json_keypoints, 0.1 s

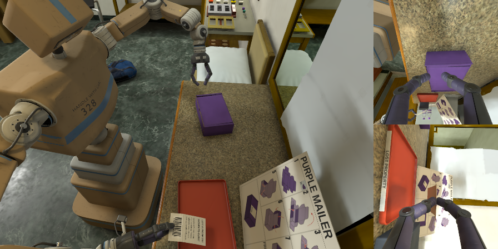R 490 -398 134, 85 53 -4, 4 1 100, 0, tips 0 -6 145, 0 7 146. L 494 305 127, 15 -47 -87, 95 31 0, 22, tips 0 20 146, 0 -19 146. Base. Camera 571 -566 785, -12 65 -75, 99 17 0
{"right": {"points": [388.1, -461.7, 138.1, 489.6, -398.6, 123.8, 490.4, -398.4, 143.8], "thumb": [0.0, -5.7, 145.1], "index": [0.0, 6.7, 145.6]}, "left": {"points": [475.7, 361.3, 230.9, 513.8, 311.4, 126.5, 474.1, 298.3, 126.6], "thumb": [0.0, 19.6, 146.1], "index": [0.0, -18.8, 146.3]}, "base": [0.0, 0.0, 0.000]}

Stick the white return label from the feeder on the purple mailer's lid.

{"right": {"points": [392.8, -387.4, 140.6, 491.8, -320.9, 124.0, 492.9, -320.6, 144.0], "thumb": [0.0, 1.7, 141.4], "index": [0.0, -3.9, 140.7]}, "left": {"points": [475.6, 361.3, 231.0, 514.0, 311.5, 126.6, 474.0, 298.3, 126.7], "thumb": [0.0, 20.1, 145.9], "index": [0.0, -19.2, 146.4]}}
